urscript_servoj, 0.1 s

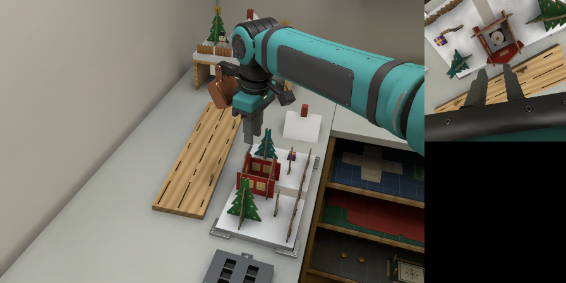R joints 12 -17 114 0 83 -28, 473 -87 971, 0 0 -100, -27 96 0, 26. Camera -29 444 1497, 62 -51 -60, -64 -77 -1
servoj([0.2069, -0.2956, 1.9968, -0.0020, 1.4401, -0.4809])
rq_move(195)

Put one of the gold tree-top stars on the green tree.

servoj([0.1700, -0.2817, 1.9825, -0.0018, 1.4421, -0.2259])
